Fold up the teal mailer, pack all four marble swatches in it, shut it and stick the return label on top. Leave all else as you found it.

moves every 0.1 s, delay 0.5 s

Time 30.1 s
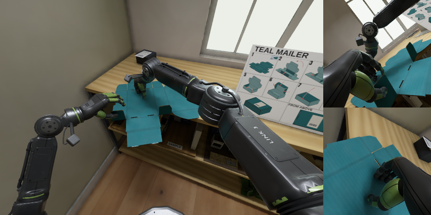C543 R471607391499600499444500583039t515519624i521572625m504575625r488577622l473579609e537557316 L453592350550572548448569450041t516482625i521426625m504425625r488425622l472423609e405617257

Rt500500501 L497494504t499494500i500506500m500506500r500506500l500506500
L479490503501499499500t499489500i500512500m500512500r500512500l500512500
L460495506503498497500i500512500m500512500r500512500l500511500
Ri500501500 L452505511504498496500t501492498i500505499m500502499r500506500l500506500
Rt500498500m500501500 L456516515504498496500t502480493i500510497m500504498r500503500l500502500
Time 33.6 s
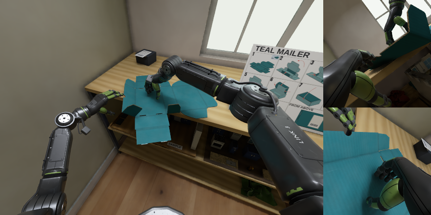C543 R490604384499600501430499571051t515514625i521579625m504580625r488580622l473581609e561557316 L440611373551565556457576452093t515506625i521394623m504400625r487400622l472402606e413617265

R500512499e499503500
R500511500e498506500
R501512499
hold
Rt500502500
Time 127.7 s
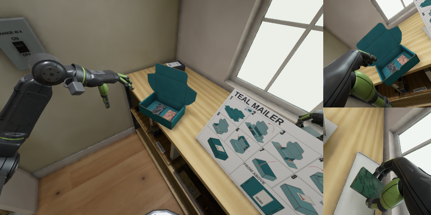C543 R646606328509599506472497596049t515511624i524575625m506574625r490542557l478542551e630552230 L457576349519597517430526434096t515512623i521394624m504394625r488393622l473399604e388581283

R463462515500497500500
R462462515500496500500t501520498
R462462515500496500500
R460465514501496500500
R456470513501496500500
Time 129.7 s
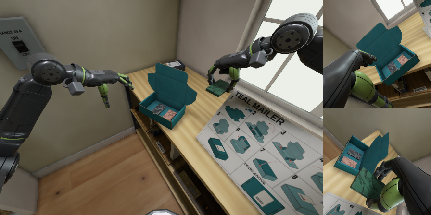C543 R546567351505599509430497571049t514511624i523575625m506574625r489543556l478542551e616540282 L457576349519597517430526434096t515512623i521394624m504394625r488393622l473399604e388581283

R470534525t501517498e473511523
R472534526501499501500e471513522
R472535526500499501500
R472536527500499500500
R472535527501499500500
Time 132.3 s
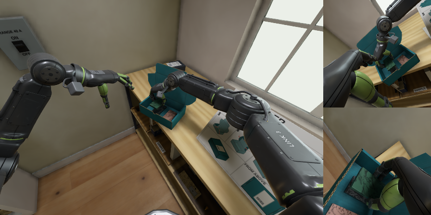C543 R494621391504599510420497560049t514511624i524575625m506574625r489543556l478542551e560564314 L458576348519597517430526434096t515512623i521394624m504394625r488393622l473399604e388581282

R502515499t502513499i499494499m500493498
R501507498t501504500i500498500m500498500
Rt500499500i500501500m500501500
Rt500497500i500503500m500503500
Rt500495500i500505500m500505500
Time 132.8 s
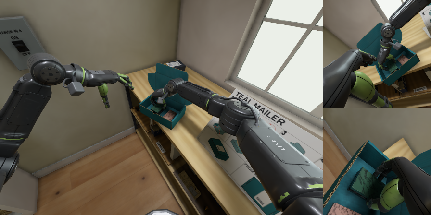C543 R494633392504599510420497560049t514511624i524575625m506574625r489543556l478542551e555571313 L457576348519597517430526434096t515512623i521394624m504394625r488393622l473399604e388581282

Ri500509500m500510500r500499502l501498502
Rt501500500i500509500m500507500r500498506l500499503
Rt501504500i500504500r501498506l501498505
R501495498r500500502l500499504
R501483498i500498500r500500502l500500502e503490503
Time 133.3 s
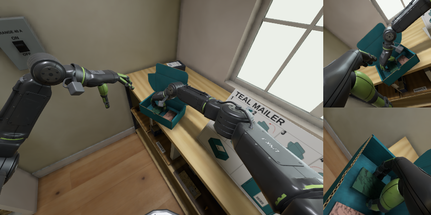C543 R494637393504599510420497560054t514508624i524577625m507577625r489543556l478542551e553573313 L458576348519597517430526434096t515512623i521394624m504394625r488393622l473399604e389581282

R502469498t500496500i500504500m500504500r500499503l500500502e510481504
R506458494t500496500i500504500e521478503
R511454488r500500502e530476501
R522457479501501500500r500500502l501500501e543477498
R530464471e550479493
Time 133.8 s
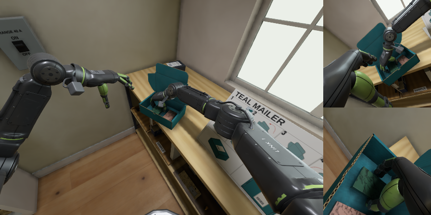C543 R494636393504599510420497560061t515509624i524585625m507584625r490541562l478540556e554572313 L458576348519597517430526434096t515512623i521394624m504394625r488393622l473399604e389581282

R534468468500501500500r500500501l500500501e551481487
R534469468e544482486
R534469468
R533468468500501500500
R533469469500501499500
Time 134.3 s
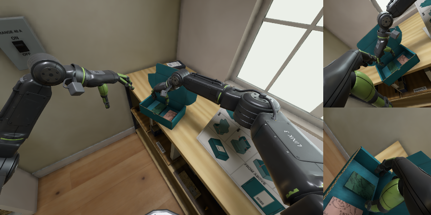C543 R499617388504599511420497560068t515505624i524589625m507588625r490540565l478539558e568561314 L458577348519597517430526434096t515512623i521394624m504394625r488393622l473399604e389581282

R533469469500501499500
R534469468
R534469468500501500500
R533469469500501499500
R533469469
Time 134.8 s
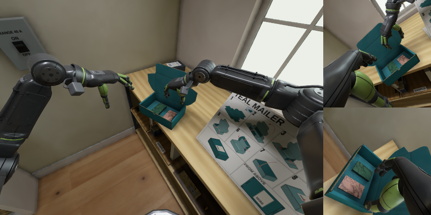C543 R518599370505599512422496562068t515505624i524589625m507588625r490540566l478539559e597550302 L457577348519597517430526434096t515512623i521394624m504394625r488393622l473399604e388581282

R534469470e524489468
R536470471500501499500
R540474473500503499500
R544477476500504500500
R547482480500506500500
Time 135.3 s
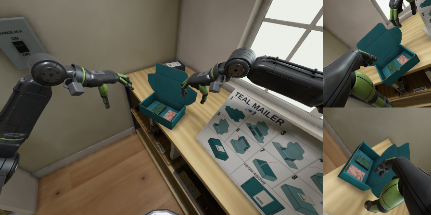C543 R534584355506599513423496563068t515505624i524589625m507588625r490540566l478539559e611546289 L457576348519597517430526434096t515512623i521394624m504394625r488393622l473399604e388581282

R549486483499507500500
R551489486499508500500
R552491488500509499500
R552491488500509499500
R551491488500509500500
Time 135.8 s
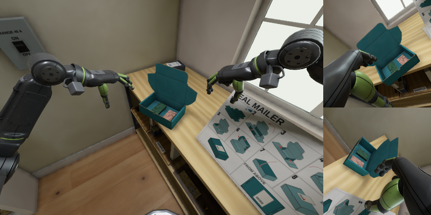C543 R555570341507599513425496566068t515505624i524589625m507588625r490540566l478539559e624543270 L457576349519597517430526434096t515512623i521394624m504394625r488393622l473399604e388581283

R551493488500508500500
R551495487499508499500
R551500486499509499500
R550507485500509499500
R547515484500506499500e500510474 Le500500500
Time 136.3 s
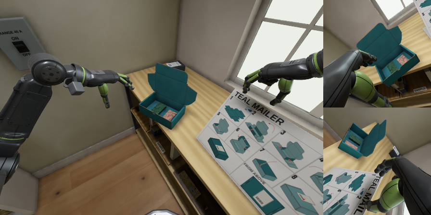C543 R585564332508599512437496578068t515505624i524589625m507588625r490540566l478539559e630548247 L457576349519597517430526434096t515512623i521394624m504394625r488393622l473399604e388581283

R543522483500504500500
R539529483500503500500
R536534483500503499500
R535534483500503499500
R535535483500503500500
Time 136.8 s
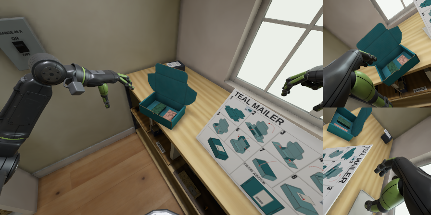C543 R610564326510599510449497586068t515505624i524589625m507588625r490540566l478539559e631550236 L457576349519597517430526434096t515512623i521394624m504394625r488393622l473399604e388581283

R535535483500503500500
R534535483500503499500e496507486
R534535483500503499500e497509491
R535535482500503500500
R535535482500503500500
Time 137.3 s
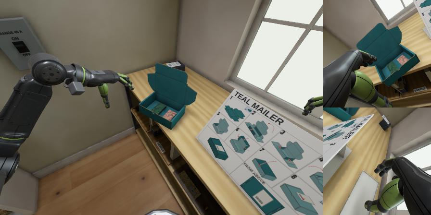C543 R632581317511599509455497589068t515505624i524589625m507588625r490540566l478539559e629555222 L457576349519597517430526434096t515512623i521394624m504394625r488393622l473399604e388581283

R535535483
R535535483500502499500
R534535483500503499500
R534535483500503500500
R532533484501503500500
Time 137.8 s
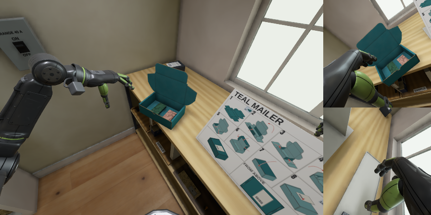C543 R653603307511599508460497592068t515505624i524589625m507588625r490540566l478539559e627559215 L457576349519597517430526434096t515512623i521394624m504394625r488393622l473399604e388581283

R520520490
R506505496500501499500
hold
hold
hold
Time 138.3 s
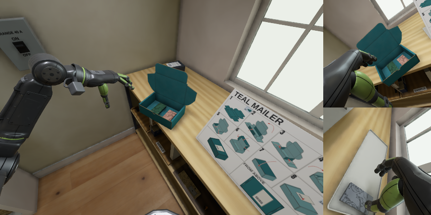C543 R671621299511599508464497593068t515505624i524589625m507588625r490540566l478539559e628561219 L457576349519597517430526434096t515512623i521394624m504394625r488393622l473399604e388581283

hold
hold
R498498500
hold
hold
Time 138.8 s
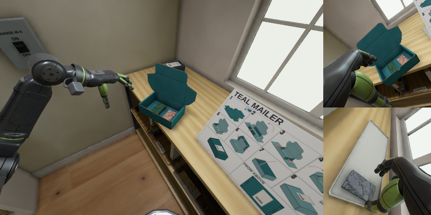C543 R676626296512599508466497594068t515505624i524589625m507588625r490540566l478539559e629562222 L457576349519597517430526434096t515512623i521394624m504394625r488393622l473399604e388581283

hold
R496516501500500501500t500504500i500499500m500498500
R494532504499500502500t501508500i500497500m500496500r500501498l501500499
R496531504t500503500i500499500m500499500r500501500l501500500
R499521501500501501500t500498500
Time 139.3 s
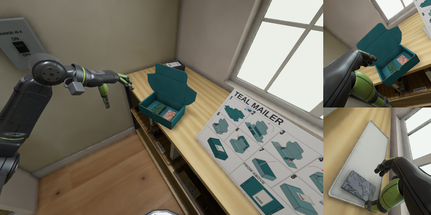C543 R676626297512599508466497594068t515505624i524589625m507588625r490540566l478539559e628562221 L457576349519597517430526434096t515512623i521394624m504394625r488393622l473399604e388581283

R499512499r500500501
R498506498
R499507496t500511500i500489500m500489500
Rt501506500i500498500m500497500
Rt502519499i499493500m500493499r500500498l500500498
